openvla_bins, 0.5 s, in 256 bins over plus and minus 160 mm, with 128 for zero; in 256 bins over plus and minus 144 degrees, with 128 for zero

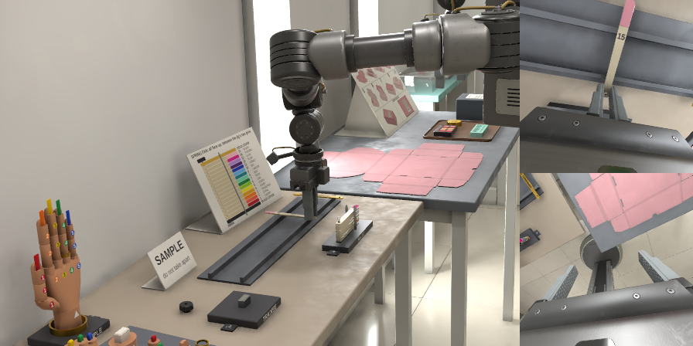R 476 -234 2051, 6 96 27, 61 -25 75, 110. L 118 94 1910, 6 96 28, 46 -27 85, 11. Camera 665, -6 -96 -28

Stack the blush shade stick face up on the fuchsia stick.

128 128 128 128 128 128 255 144 105 82 130 162 138 1
